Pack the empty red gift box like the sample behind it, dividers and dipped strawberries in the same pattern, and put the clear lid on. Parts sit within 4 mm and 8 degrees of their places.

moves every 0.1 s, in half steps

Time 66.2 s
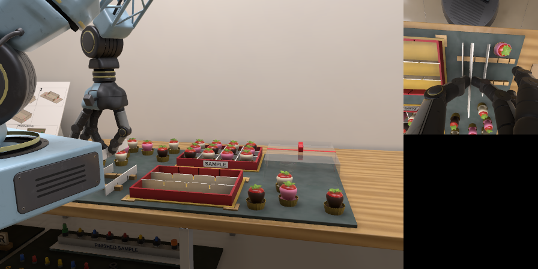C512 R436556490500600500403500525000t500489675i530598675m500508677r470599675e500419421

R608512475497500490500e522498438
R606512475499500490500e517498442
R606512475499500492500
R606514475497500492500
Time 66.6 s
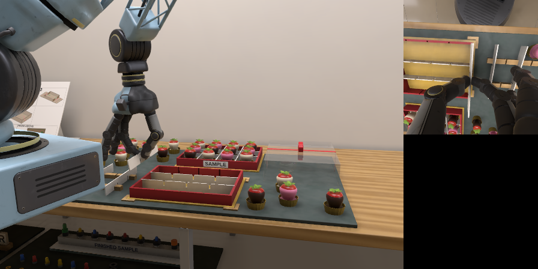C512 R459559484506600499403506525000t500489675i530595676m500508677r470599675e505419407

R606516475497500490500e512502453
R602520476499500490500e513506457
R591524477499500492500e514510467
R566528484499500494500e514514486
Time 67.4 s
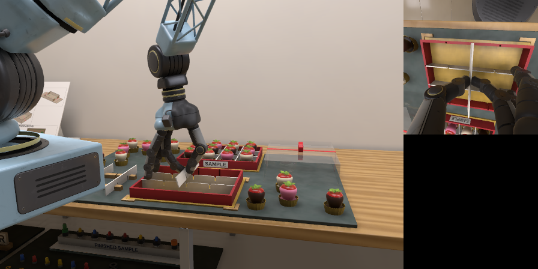C512 R486567477514599497404514525000t500489675i530595676m500508677r470599675e510423398

hold
hold
R502508500
R504514500502500502500
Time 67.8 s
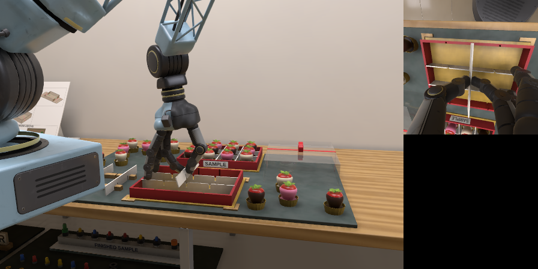C512 R486568477514599497404514525000t500489675i530595676m500508677r470599675e510423398

R502514500
R500508498
R498504502
R500502504
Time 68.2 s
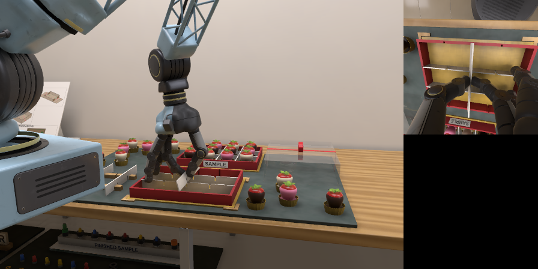C512 R487570477513599497404513525000t500489675i530595676m500508677r470599675e511425398

R500502502
R498500500
R496500500
hold
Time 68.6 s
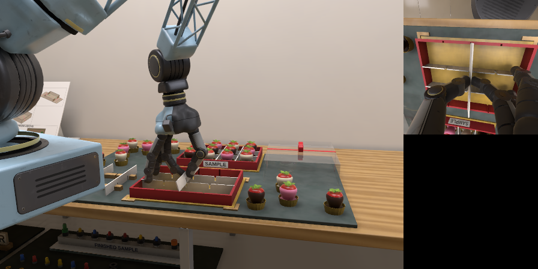C512 R486570477513599497404513525000t500488675i530595676m500508677r470599675e511425399

R500502500503500510500
R504502498506500521500
R510504497507500527500
R512504497507500527500e545556431
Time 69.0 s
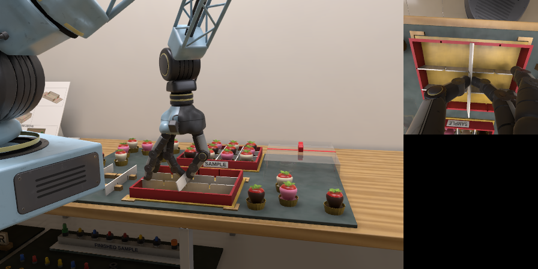C512 R487571477501600500403501525000t500488675i530595676m500508677r470599675e516430391

R508502499504500519500
hold
hold
R500502500500500500500
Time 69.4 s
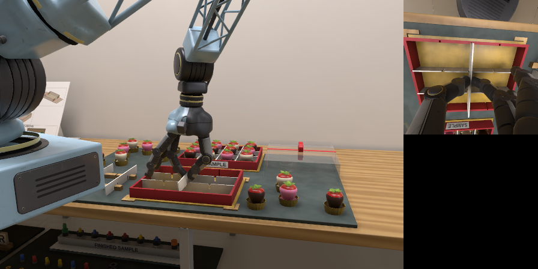C512 R488571477493600502403492525000t500488675i530595676m500508677r470599675e520435384

R504504498503500510500
R506508499506500521500
R506510499506500519500
R502510500
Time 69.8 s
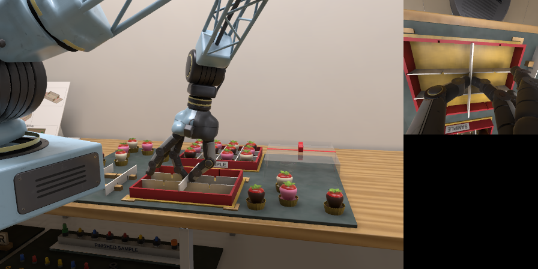C512 R489572476482598505405482524000t500488675i530595676m500508677r470599675e525443378

R498510502500500502500
R500512500
R500512500
R498510502
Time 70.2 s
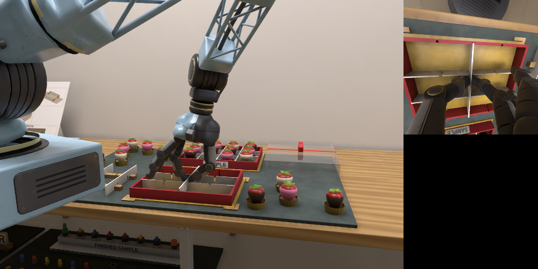C512 R489575476481598505405481524000t500488675i530595676m500508677r470599675e526445378

R498508500
hold
R500500500
hold
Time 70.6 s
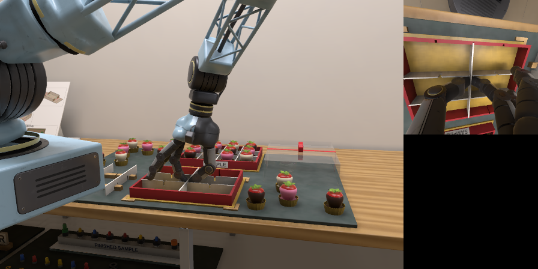C512 R488576476481598505405481524000t500488675i530595676m500508677r470599675e526445379

Rt500513494i500499500m500478489
R500502500t500506498m500490496
R498504500500500496500t500499500i500501500m500499500
Ri500501500m500501500
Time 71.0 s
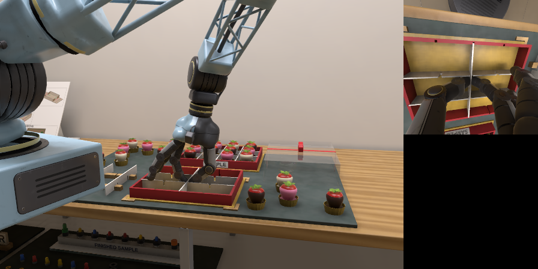C512 R488576476482598505405482524000t500488675i530595676m500509678r470599675e526444380

R498502500498500498500t500499500
Rm500501499
R500500500t500498500m500501500
R500486500t500494500i500505497m500507500r500505497e499500490
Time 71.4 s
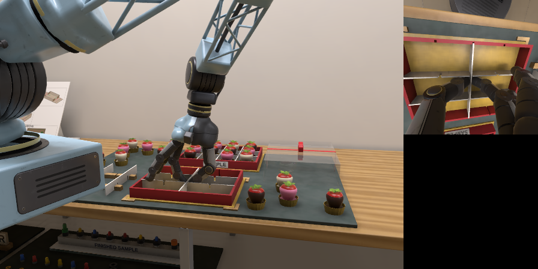C512 R488576476483599504405483524002t500486675i530595676m500511678r470599675e525444381

R500468500t500491500i500517491m500508500r500514491
R484454502t500493500i500520489r500515491
R463448508500500498500t500497501i500518488r500515490
R438458515498500496500i500511492r500512490e474456531
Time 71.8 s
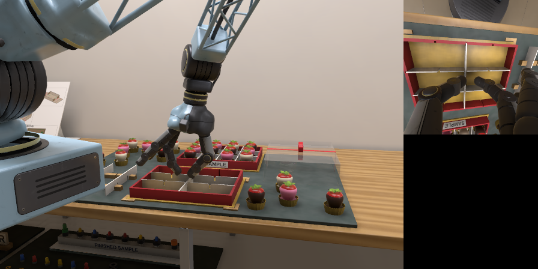C512 R485567477484599505404483524016t500479675i530615665m500518678r470615665e522438379

R417472520498500496500i500509492e475462553
R405484523498500498500t500501500r500505496e475466570
R401492522498500498500i500504496r500503497e472468579
R400498524498500496500e470472585
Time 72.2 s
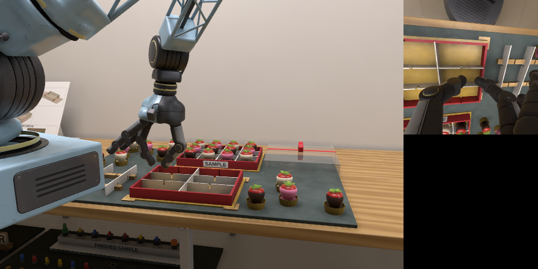C512 R466563482487599504404487525017t500479676i530623658m500519678r470619662e516430393

R402504524498500496500r500505496e467478589
R405508523r500507494e467482591
R411516519498500498500e467486593
R432522514500500498500e472500579
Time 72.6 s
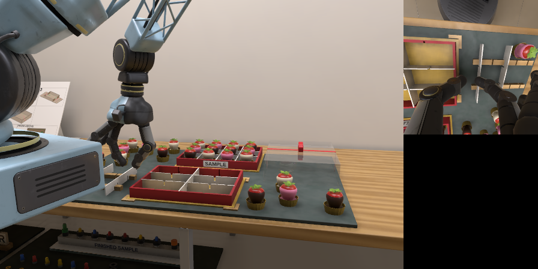C512 R445565487490600502404490525016t500479676i530624657m500519678r470622659e508425414

R459528509500500498500e485508557
R481520504r500502498
hold
hold
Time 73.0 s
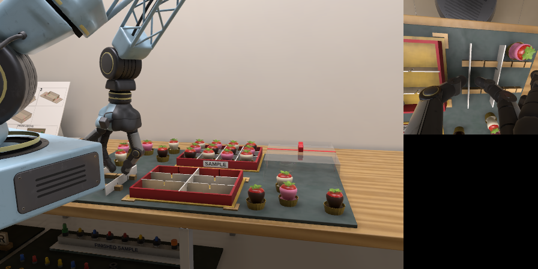C512 R440570489491600502404491525016t500479676i530624657m500519678r470623659e506426422

hold
Rr500503497
hold
hold
R500518500
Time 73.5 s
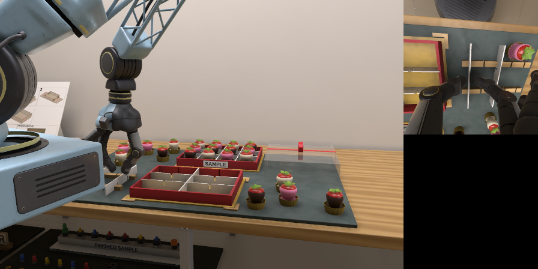C512 R440569489491600503404491525016t500479676i530624657m500519678r470622659e506426422

R500536502
R500534502
R500522500
R500510498
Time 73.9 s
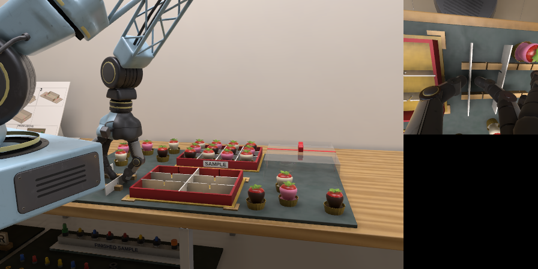C512 R440576489491600502404491525016t500479676i530624657m500519678r470622659e507430427

hold
hold
hold
Rt500503500m500498500r500502498
R500502500t500505500m500496500
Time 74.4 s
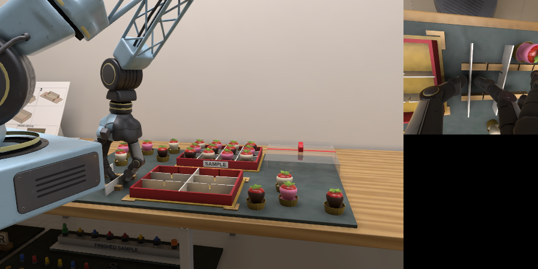C512 R440576489491600503404491525014t500480676i530624657m500518678r470622660e507430427

Rt500505500
Rt500505500m500496500
Rt500505500m500496500
Rt500505500m500496500
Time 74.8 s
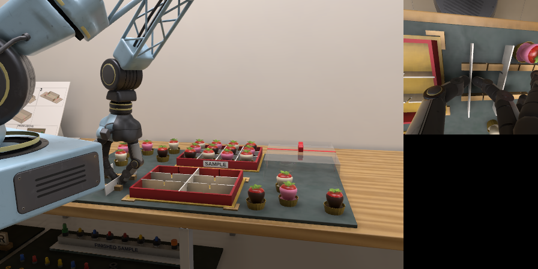C512 R440576489491600503404491525004t500486676i530624657m500513678r470621660e507430427

Rt500505500m500496500
Rt500504500m500496500
Rt500503499m500496499
Rt500508496i500496504m500487494r500500499
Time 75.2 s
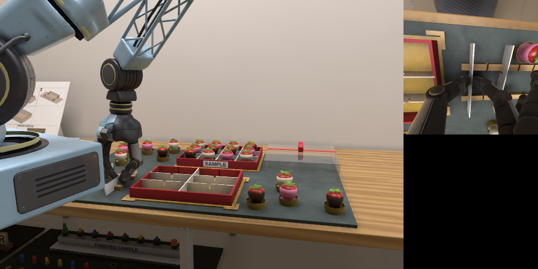C512 R440576489491600503404491525000t500488676i530624657m500511678r470621660e507430427

Rt500514492i500493506m500478488r500496503
Rt500516492i500493506m500476487r500493505
R500498500t500516492i500492506m500476488r500494504
R500482500i500492506r500497502
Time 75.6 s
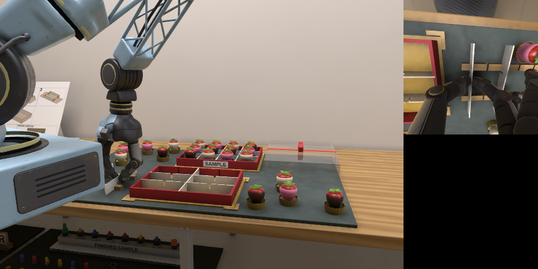C512 R440576489491600503404491525000t500490675i530616664m500509677r470608670e507430427

R502464500i500492506r500499500e497482471
R513448495500500496500i500492505e493470459
R527442493499500492500i500492505r500502498e488462450
R550450488497500488500i500492505
